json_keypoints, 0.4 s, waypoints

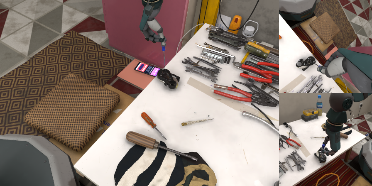R 686 -225 550, 21 -63 -75, -1 76 -65, 0, tips 28 42 123, 18 60 107, 4 49 121. Camera 80 -556 1086, 53 37 -76, 58 -82 0
{"arm": {"points": [661.9, -149.1, 639.5, 686.6, -232.6, 556.3, 686.4, -217.3, 543.3], "thumb": [28.3, 41.9, 123.5], "index": [18.2, 59.7, 107.3], "middle": [4.0, 48.6, 120.8]}}

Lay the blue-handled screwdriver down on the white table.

{"arm": {"points": [703.1, -177.6, 650.0, 675.2, -248.4, 556.7, 687.4, -236.5, 546.2], "thumb": [23.1, 44.3, 123.0], "index": [17.9, 59.2, 106.9], "middle": [4.4, 46.5, 119.6]}}
